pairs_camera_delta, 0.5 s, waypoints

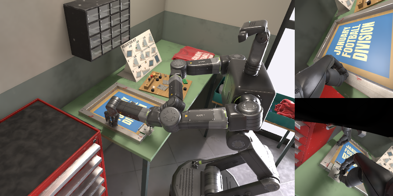R 20 147 1237, -12 76 65, -86 -41 32, 9, tips 15 34 125, 24 58 126, 6 58 125, -10 43 56, -22 42 51. L -187 155 1308, -1 87 48, 33 46 -83, 0, tips 12 -44 123, 21 -45 123, 5 -48 124, -12 -51 122, -28 -88 110. Base. Camera 975, 5 -79 -61

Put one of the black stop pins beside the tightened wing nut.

R: position x=-2 y=+9 z=+8 rotation rx=+0.0 ry=+0.1 rz=+0.0 grip=-9 thumb thumb_x=+3 thumb_y=+13 thumb_z=-4 index index_x=-2 index_y=-9 index_z=-3 middle middle_x=+0 middle_y=-4 middle_z=-2 ring ring_x=+0 ring_y=+0 ring_z=+0 little little_x=+0 little_y=+0 little_z=+0 | L: position x=+2 y=+19 z=+7 rotation rx=-0.4 ry=+0.1 rz=-0.5 grip=+1 thumb thumb_x=+9 thumb_y=-38 thumb_z=-25 index index_x=-2 index_y=+18 index_z=-11 middle middle_x=+0 middle_y=+10 middle_z=-5 ring ring_x=+0 ring_y=+0 ring_z=+0 little little_x=+0 little_y=+1 little_z=+0 | base forward=+0 left=+0 turn_left=+0.0
